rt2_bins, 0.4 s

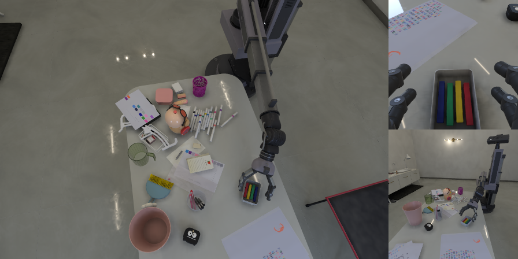R 326 1005 68, 42 69 -59, 86 -52 0, 104, tips 18 -60 146, 18 59 147, -18 59 147, -18 -59 147. Camera 658 1118 1009, -14 -43 -89, -97 22 4

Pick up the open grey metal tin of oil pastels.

0 128 128 101 128 128 128 45 128 128 128 128 128 128 128 128 128 128 128 128
